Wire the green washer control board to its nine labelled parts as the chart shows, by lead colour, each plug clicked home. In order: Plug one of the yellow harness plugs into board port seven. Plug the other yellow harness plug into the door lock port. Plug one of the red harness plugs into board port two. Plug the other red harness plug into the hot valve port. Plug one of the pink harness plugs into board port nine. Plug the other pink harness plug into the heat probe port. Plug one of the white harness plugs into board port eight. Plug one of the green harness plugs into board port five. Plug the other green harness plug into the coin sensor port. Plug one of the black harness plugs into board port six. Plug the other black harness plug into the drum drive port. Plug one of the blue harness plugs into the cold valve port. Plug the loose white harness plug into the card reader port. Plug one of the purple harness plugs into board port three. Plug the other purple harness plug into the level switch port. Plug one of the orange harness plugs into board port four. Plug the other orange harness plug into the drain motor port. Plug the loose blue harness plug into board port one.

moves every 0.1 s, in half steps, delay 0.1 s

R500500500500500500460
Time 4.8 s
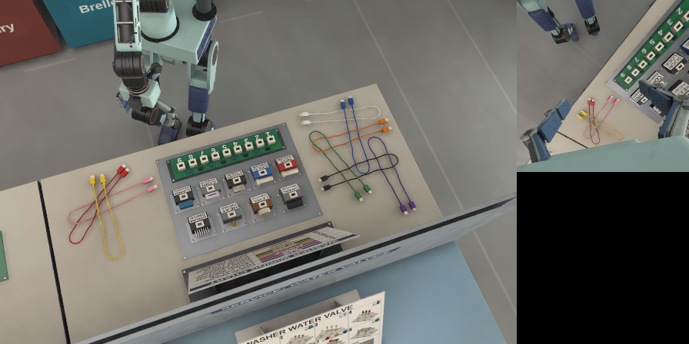C569 R424828420500600500595500470138e423720499

R491496506500506500460
R477490513498518501460
R462490524496536501460
R449496533495556504460
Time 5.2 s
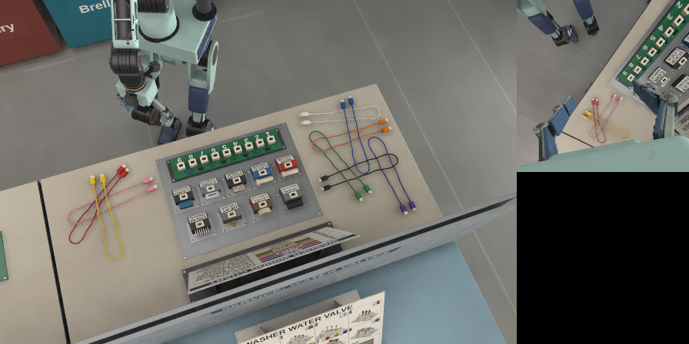C569 R421827422499600499592500461113e422719501

R434502539493572505460
R425508545492582507460
R420512549495586509460
R419514550496588510461
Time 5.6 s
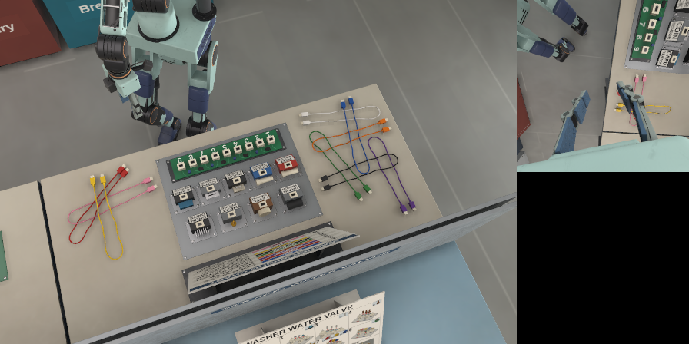C569 R406828431493600495557500418056e421717510

R418518548498588512500
R418520548500586511500
R415524547503586512500
R415526547503588512500
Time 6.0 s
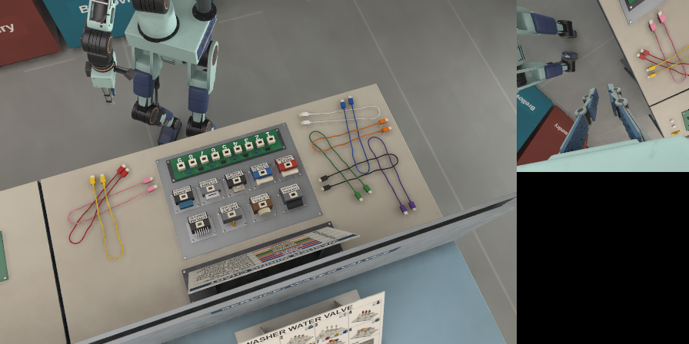C569 R388832441485599501494500400024e420717513

R417528546504588511500
R415530547506590510500
R414534545508590510500
R416538542508588510500
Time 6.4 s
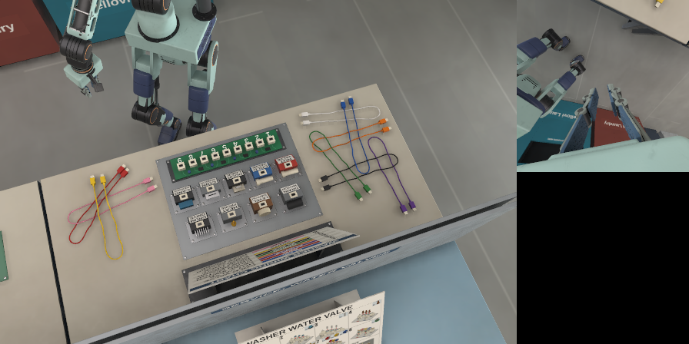C569 R370838451483597516434501425024e417718505

R423542539509580507500
R435542532509568505500
R453540523506548504500
R472536516501524504500
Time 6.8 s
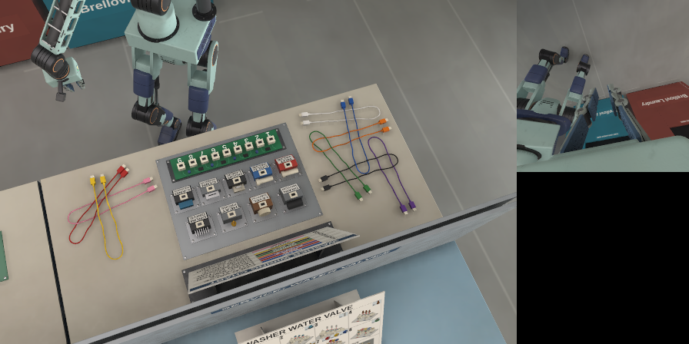C569 R354847459492595530404501473024e408724489

R486526508
hold
R500502500500500500500
hold
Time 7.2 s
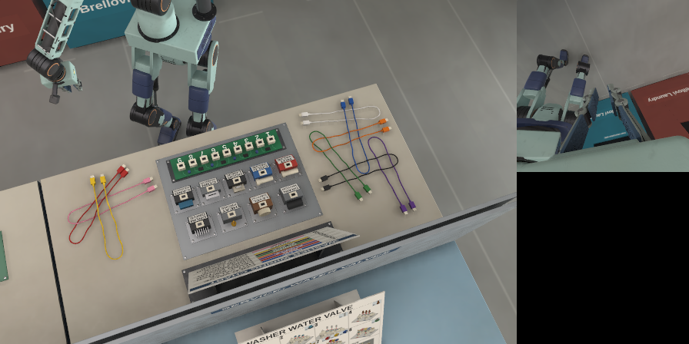C569 R351851461493595530402500479024e405727484

hold
B502499504
B506497513
B512495526
B518493539
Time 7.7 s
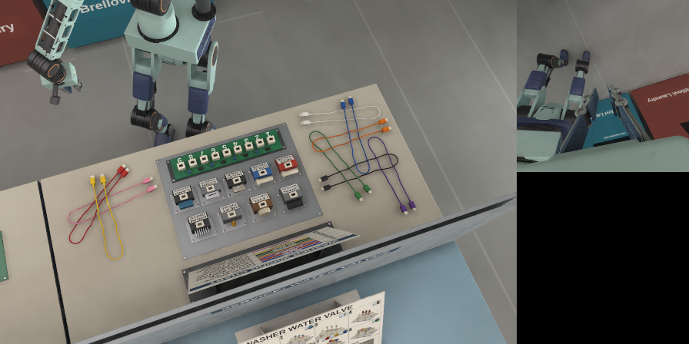C569 R352851459493595530403500477024e405727483

B524490550
B528488560
B532488567
B534488572
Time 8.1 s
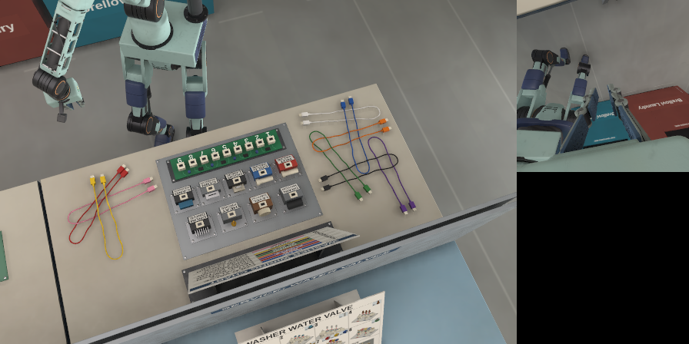C569 R356851441489595529407500463024e405727472

B535487575
R500500500 B535486575
B535486575
B533487570
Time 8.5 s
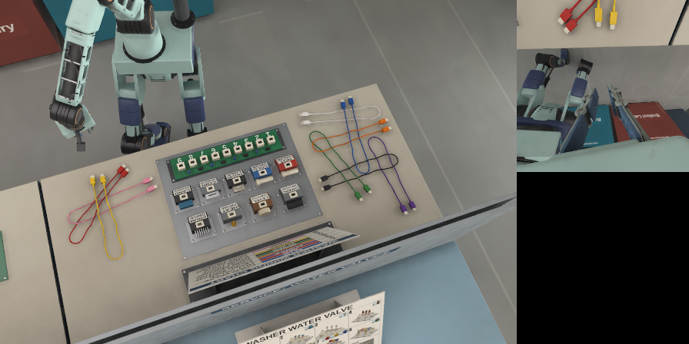C569 R368851415483595526417500444024e409727456

B530489564
B526490555
B521492545
B515494532
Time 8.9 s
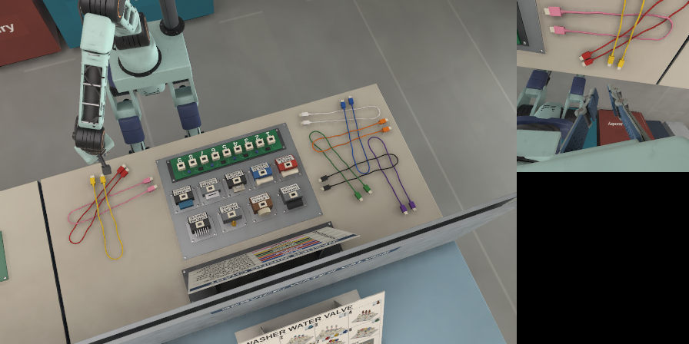C569 R383851394478595522430500429024e415727443

B509496519
B503498508
hold
hold
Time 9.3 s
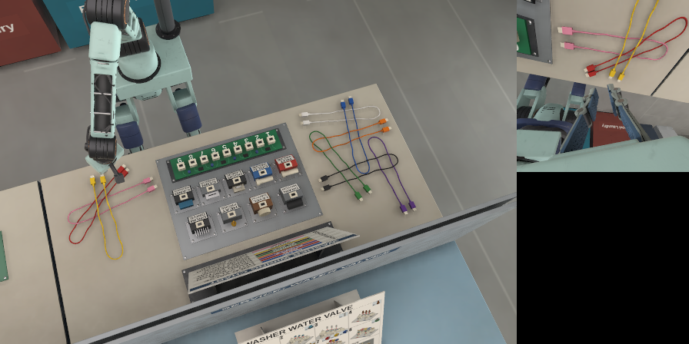C569 R389852388476595520435500424024e417727439

hold
hold
R495496498504508505500
R488494496508518510500
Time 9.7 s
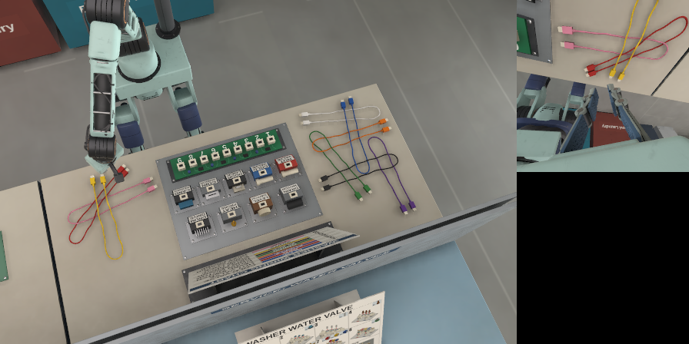C569 R388851388477595520435500424024e417727439

R477506492516532513500
R470520490521544515500
R465542488526550518500
R461556488528550517500
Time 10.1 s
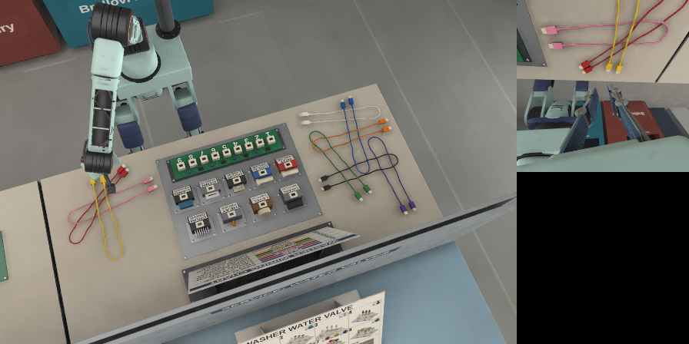C569 R384853387475590536420501441024e420734428

R468566489527542513500
R474568493521534509500
R484560498510522504500
R491550499505510502500
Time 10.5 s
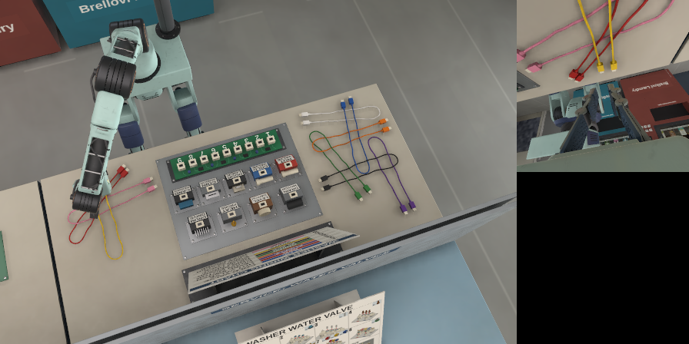C569 R377866385482578560405500470024e418756405

R497534499
R499524498498500501500
hold
hold
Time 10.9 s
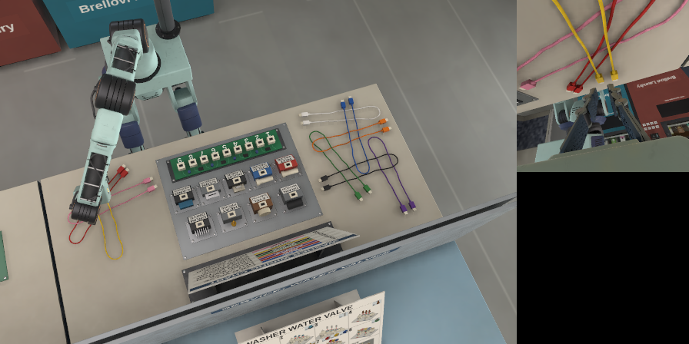C569 R376874384484576563403500475024e417763401

R500500500
hold
R500502500500500500497
R501504502
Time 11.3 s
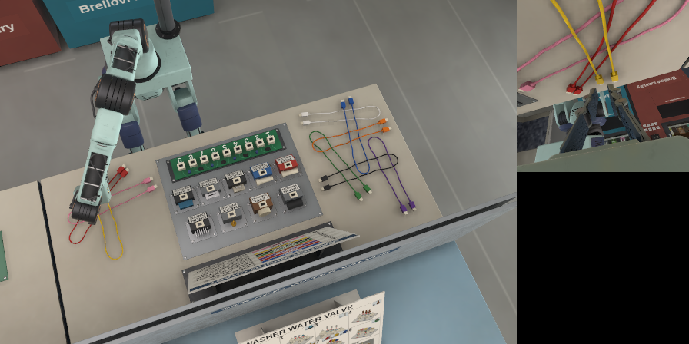C569 R376875384484577562403500475023e417763401

R503508501500498500500
R503512501
R501512502500496500500
R501512502
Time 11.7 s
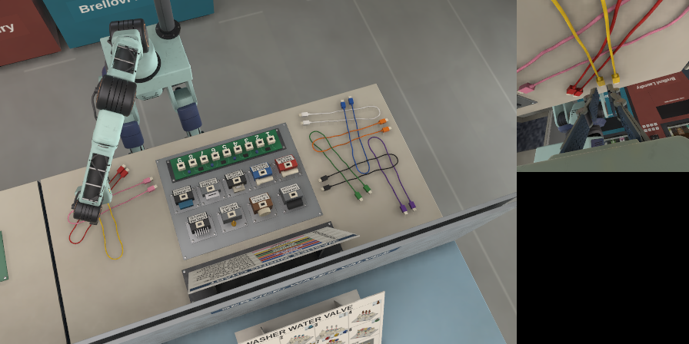C569 R376877385483577562404500474021e417764400

R501512502
R500512500
R500510500
R502510499
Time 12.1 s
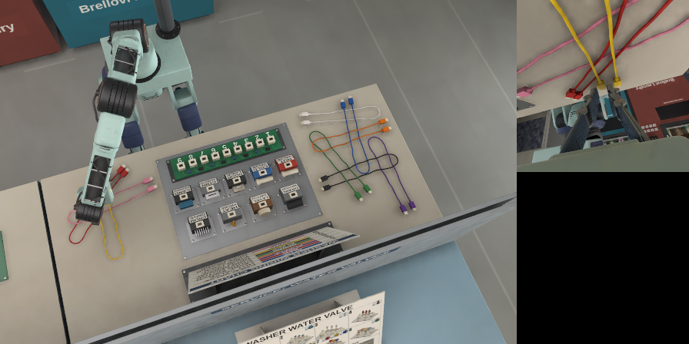C569 R376879385482576562404500473021e417766400

R500510500
R500510500
R500508500
R500506500
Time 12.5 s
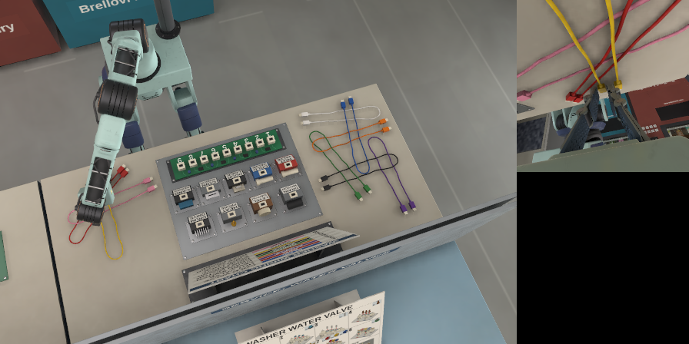C569 R376881385482577562404500473021e417767399

R500506500
R500506500
R500504500
R500504500e494498500
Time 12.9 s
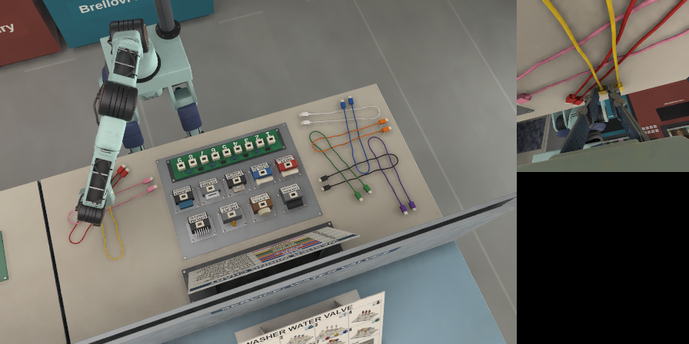C569 R376882385482577562404500473021e417768398

R500506500
R500500500
hold
hold
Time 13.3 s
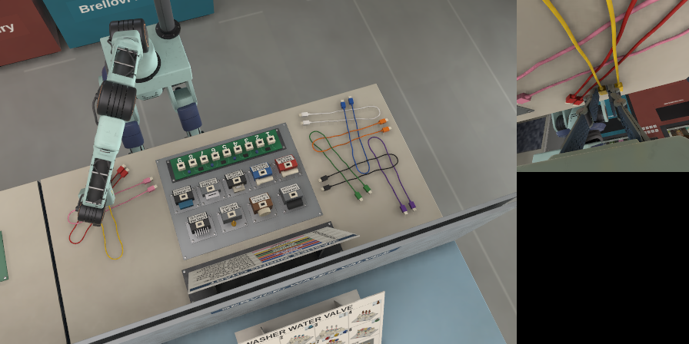C569 R376882385482577562404500472021e417768398

hold
hold
hold
R499500503
R499500503500500500479
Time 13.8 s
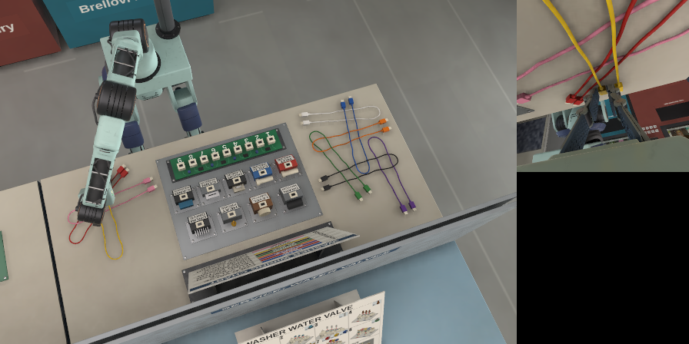C569 R376882385482577562404500472021e417767398

hold
hold
hold
hold
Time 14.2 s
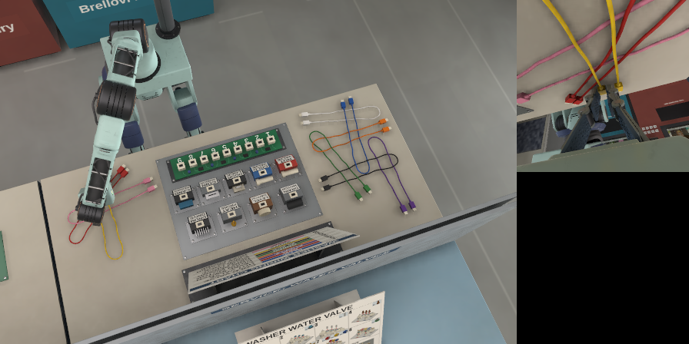C569 R376882385482577562404500472015e416767399

hold
R500496500
R503478501
R505456502500498500500
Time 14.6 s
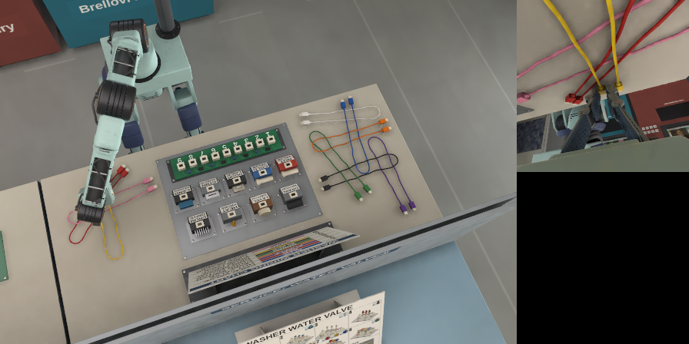C569 R376882385482577562404500473015e416767399

R517432504495490498500
R529416508490478496500
R545410515484458491500
R559412519478438487500
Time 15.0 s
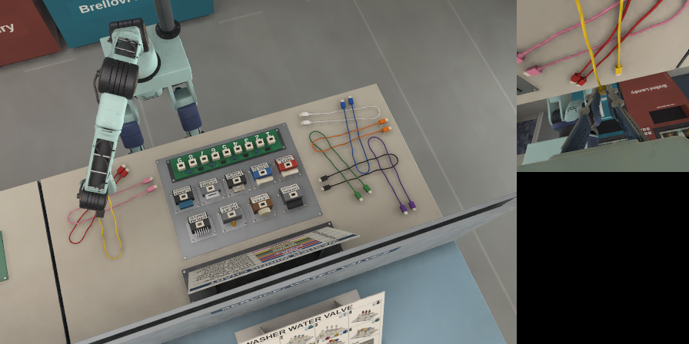C569 R381866386477581554408500461015e420754407

R567424523474428482500
R570438524475426475500
R570452524480426471500
R569462522483426468500
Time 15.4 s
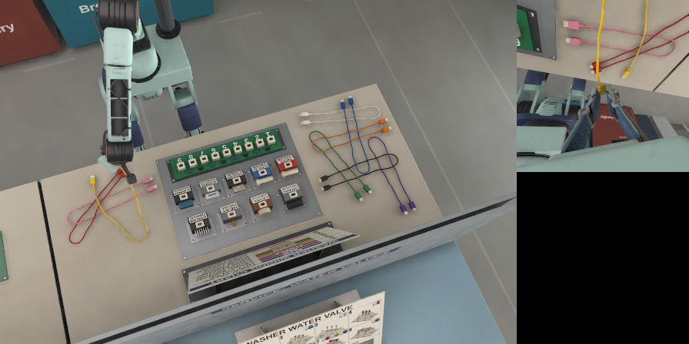C569 R395851391470593522442500419015e423729437

R568470520487426467500
R568474518492426464500
R566480515499428464500
R565486513503428464500
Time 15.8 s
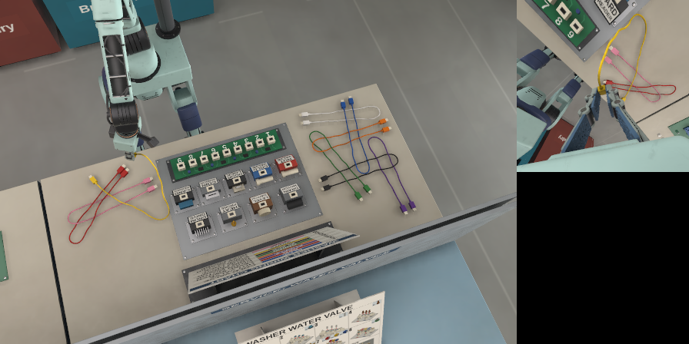C569 R410844396488599501495500400015e414719461

R566492510507428465500
R568496509511428463500
R569498507516426465500
R571502506520426468500
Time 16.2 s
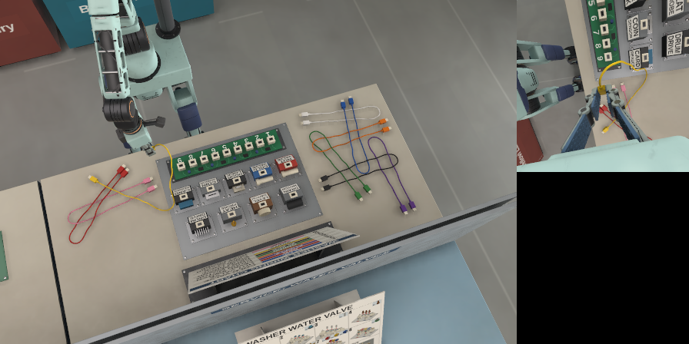C569 R425843399511599507548501412015e412718464

R573508505525426471500
R575514505528424474500
R575520505530424479500
R578524506535426484500
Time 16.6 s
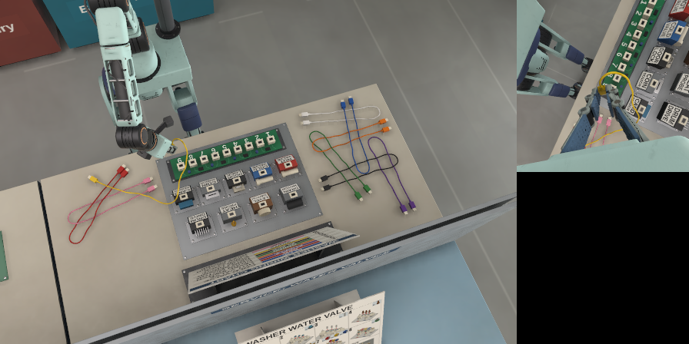C569 R440845400518592535588501453015e417723446

R578532508535426490500
R576540506534426493500
R569544507532432498500
R559548507526444500500
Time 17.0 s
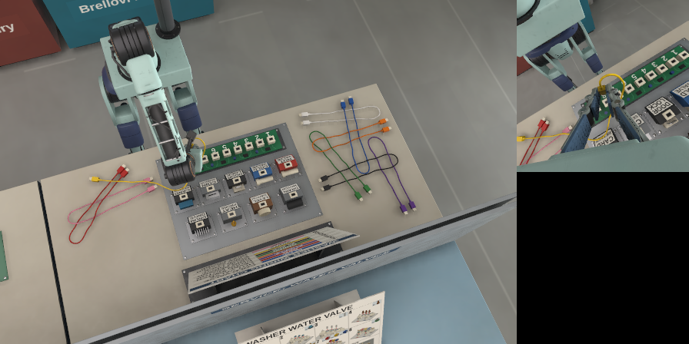C569 R457852402495578563600500507015e430740423

R542550507516464502500
R526548507507482501500
R514538503502494499500
R504526500
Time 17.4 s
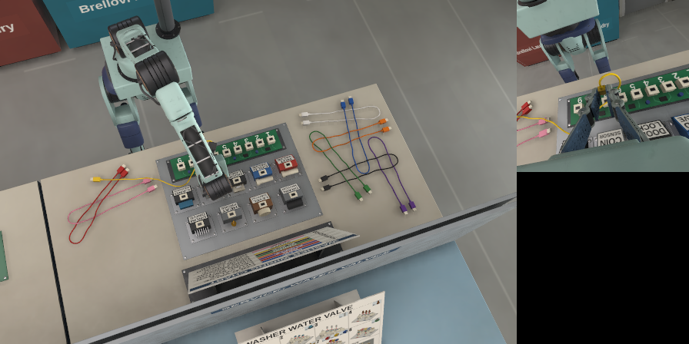C569 R466863403478570568595500531015e443757413

R502514499
hold
hold
hold
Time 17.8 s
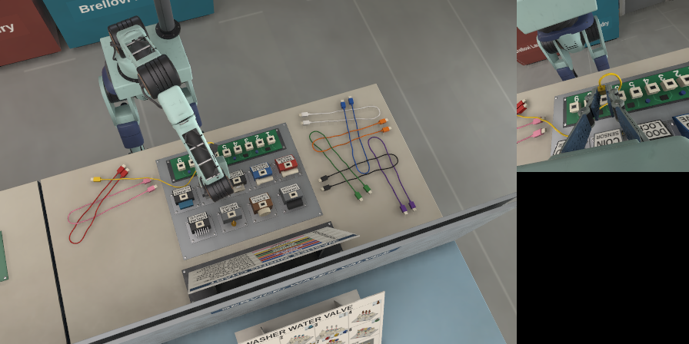C569 R466865403478570568595500531015e444759412

R497502499
R497506497
R497510497
R499510496501498502500
R499510496
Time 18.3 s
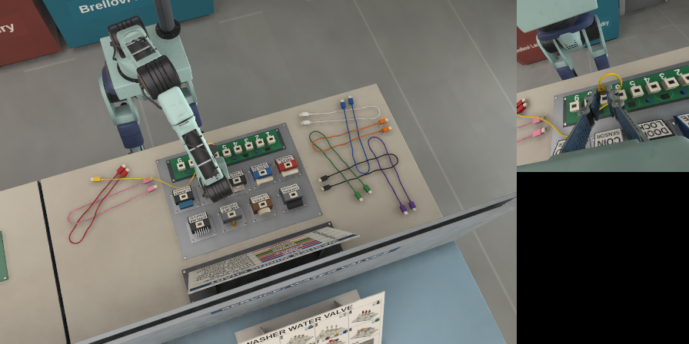C569 R466866403478570568595500531015e444760411

R499510496
R496510495
R498510494
R500512496
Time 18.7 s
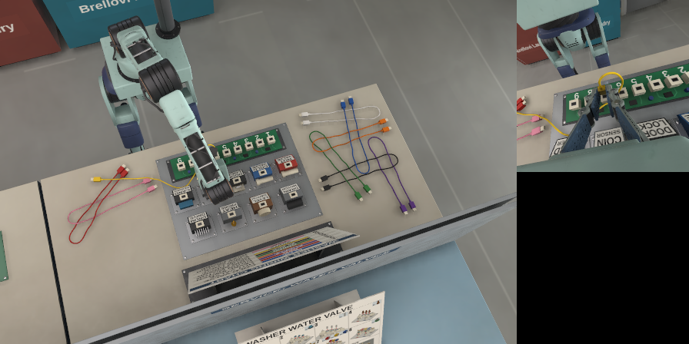C569 R465869402477570568595500532015e445762410

R502510499
R503508501
R501506502
R499506503
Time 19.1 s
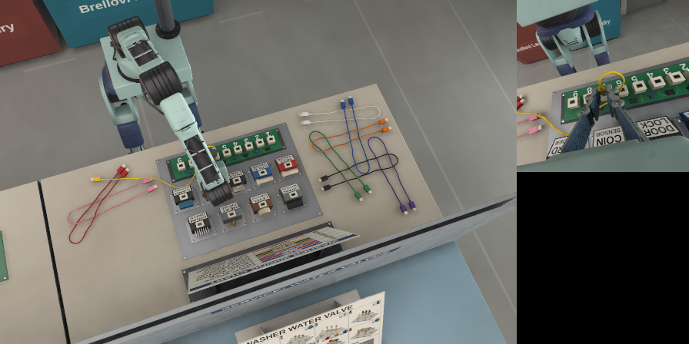C569 R465871401477570568595500532015e445763409

R496504501
R497502499
R499502496
R501502497
